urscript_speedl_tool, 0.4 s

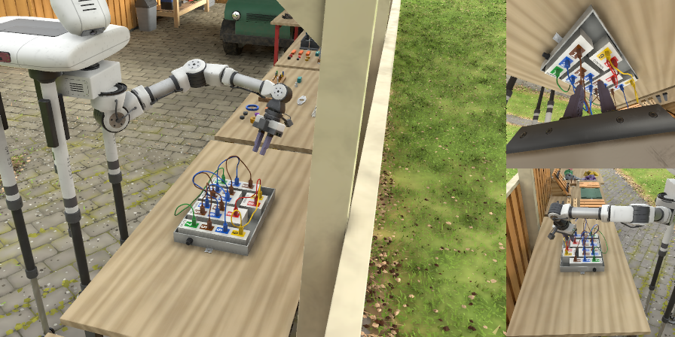R 39 815 1616, -35 87 -35, 70 -1 -71, 26. Base. Camera 1026, 1 48 88, 100 -2 0

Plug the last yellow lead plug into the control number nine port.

speedl(in_tool([-0.165, -0.150, -0.055, 0.01, 0.32, 0.03]), a=5)
rq_move(195)
set_base([0.000, 0.000, 0.000])
